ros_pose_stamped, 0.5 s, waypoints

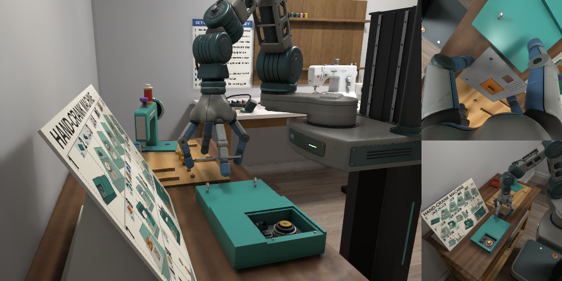R 448 96 76, 1 9 -100, 100 -4 0, 98, tips 0 -58 157, 98 0 156, 0 59 158, -108 0 151. Base. Camera 657 812 324, -26 -93 -26, -96 27 0
pose: {position: {x: 0.4483, y: 0.0960, z: 0.0758}, orientation: {x: -0.719, y: -0.694, z: -0.032, w: 0.029}}
gripper: {position: 0.0982}
thumb: {thumb_x: 0.0000, thumb_y: -0.0583, thumb_z: 0.1570}
index: {index_x: 0.0983, index_y: 0.0000, index_z: 0.1558}
middle: {middle_x: 0.0000, middle_y: 0.0589, middle_z: 0.1575}
ring: {ring_x: -0.1076, ring_y: 0.0000, ring_z: 0.1512}
base: {forward: 0.0000, left: 0.0000, turn_left: 0.000}

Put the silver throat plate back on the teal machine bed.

pose: {position: {x: 0.4657, y: 0.0555, z: 0.0930}, orientation: {x: -0.831, y: -0.556, z: 0.000, w: 0.008}}
gripper: {position: 0.0833}
thumb: {thumb_x: 0.0000, thumb_y: -0.0496, thumb_z: 0.1565}
index: {index_x: 0.0980, index_y: 0.0000, index_z: 0.1560}
middle: {middle_x: 0.0000, middle_y: 0.0454, middle_z: 0.1557}
ring: {ring_x: -0.1091, ring_y: 0.0000, ring_z: 0.1500}
